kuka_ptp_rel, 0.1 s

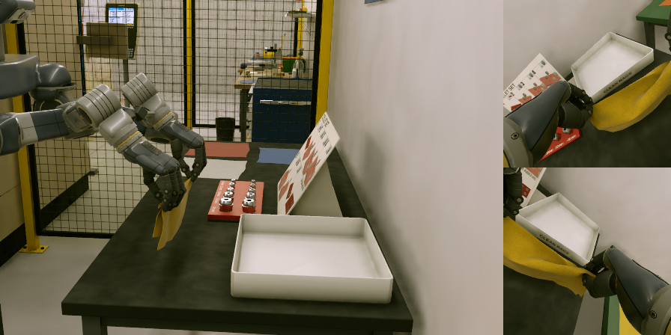R joints -62 91 72 118 -68 -82 -53, 463 -176 181, 4 -1 -100, 100 -3 4, 0, tips 17 49 119, 22 63 126, 4 62 125, -12 57 122, -27 59 109. L joints 17 79 -64 104 44 -106 66, 483 27 183, 5 0 -100, -100 3 -5, 0, tips 19 -50 120, 26 -59 126, 4 -51 123, -12 -50 122, -28 -52 110. Torso joints 537. Base. Camera 698 -1201 554, -5 96 -27, 100 6 2

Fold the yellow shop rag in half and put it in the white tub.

R: PTP_REL {A1 -0.23, A2 0.07, A3 -0.25, A4 0.40, A5 -0.15, A6 -0.15, A7 -0.15}
L: PTP_REL {A1 0.05, A2 0.05, A3 0.08, A4 0.38, A5 0.05, A6 -0.25, A7 0.19}
SET_base({forward 19.4, left -0.7, turn_left -0.02})
